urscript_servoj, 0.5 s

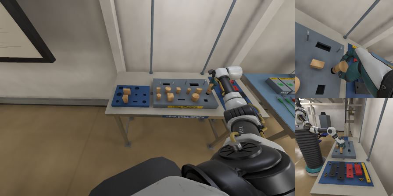R joints 26 53 53 39 -55 13, 446 -721 100, 2 1 -100, 77 -63 1, 29, tips 14 24 124, 24 68 125, 6 67 125, -10 43 56, -22 42 51. Torso joints 448. Base. Head -23 49. Camera 64 -37 672, 61 -25 -75, -39 -92 0
servoj([0.4587, 0.9291, 0.9311, 0.6833, -0.9590, 0.2288])
rq_move(178)
set_thumb([0.014, 0.024, 0.124])
set_index([0.024, 0.068, 0.125])
set_middle([0.006, 0.067, 0.125])
set_ring([-0.010, 0.043, 0.056])
set_little([-0.022, 0.042, 0.051])
set_torso([0.448])
set_base([0.000, 0.000, 0.0000])
set_head([-0.3984, 0.8503])

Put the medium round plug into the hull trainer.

servoj([0.5084, 0.8806, 0.8073, 0.6740, -0.8882, 0.1564])
rq_move(218)
set_thumb([0.016, 0.050, 0.116])
set_index([0.022, 0.054, 0.122])
set_middle([0.006, 0.055, 0.121])
set_ring([-0.011, 0.042, 0.056])
set_little([-0.021, 0.041, 0.052])
set_base([0.000, 0.000, 0.0001])
set_head([-0.3954, 0.8508])
